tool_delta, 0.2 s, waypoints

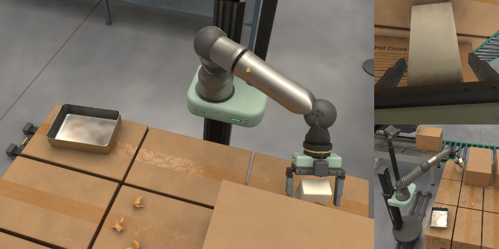R 326 859 478, -2 77 -64, 100 0 -2, 110. Camera 2023, 0 76 65, 100 0 0

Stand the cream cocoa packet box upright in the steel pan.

R500500500500499500458
